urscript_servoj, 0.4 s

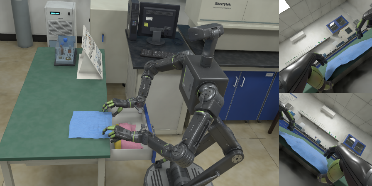R joints 47 41 -91 105 -48 -60 110, 536 -105 811, 74 15 -66, 64 13 76, 60, tips 15 9 124, 23 84 125, 6 85 125, -10 40 67, -22 39 59. L joints 44 43 -89 103 -52 -55 113, 539 112 810, 75 -19 -64, -62 14 -77, 60, tips 15 -9 125, 23 -84 125, 6 -84 125, -10 -40 66, -22 -39 59. Torso joints 384. Base. Camera 617 1334 1918, -15 -82 -55, -99 12 9
servoj([0.8142, 0.7240, -1.5949, 1.8244, -0.8312, -1.0432, 1.9175]) # right
rq_move(95) # right
set_thumb([0.015, 0.009, 0.124]) # right
set_index([0.023, 0.084, 0.125]) # right
set_middle([0.006, 0.085, 0.125]) # right
set_ring([-0.010, 0.040, 0.067]) # right
set_little([-0.022, 0.039, 0.059]) # right
servoj([0.7765, 0.7525, -1.5519, 1.8009, -0.9137, -0.9642, 1.9792]) # left
rq_move(96) # left
set_thumb([0.015, -0.009, 0.125]) # left
set_index([0.023, -0.084, 0.125]) # left
set_middle([0.006, -0.084, 0.125]) # left
set_ring([-0.010, -0.040, 0.066]) # left
set_little([-0.022, -0.039, 0.059]) # left
set_torso([0.384])
set_base([0.000, 0.000, 0.0000])

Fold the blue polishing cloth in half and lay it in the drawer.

servoj([0.8263, 0.7346, -1.5860, 1.8532, -0.8057, -1.0451, 1.8916]) # right
rq_move(94) # right
set_middle([0.006, 0.084, 0.125]) # right
servoj([0.8098, 0.7674, -1.5682, 1.8324, -0.8798, -0.9740, 1.9639]) # left
set_index([0.023, -0.083, 0.125]) # left
set_ring([-0.010, -0.040, 0.067]) # left
set_little([-0.021, -0.039, 0.059]) # left
set_base([0.000, 0.000, -0.0001])
